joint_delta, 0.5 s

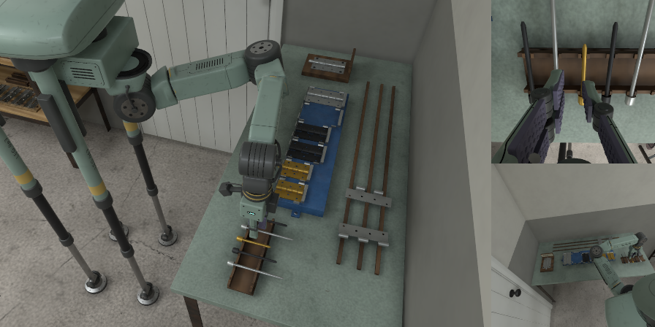R joints -21 102 84 110 77 92 98, 599 -267 75, 0 1 -100, -14 -99 -1, 20. Torso joints 606. Base. Camera 655 -766 869, -11 66 -75, 99 16 0

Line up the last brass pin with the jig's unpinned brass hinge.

R521496510488508494493500 B500500500
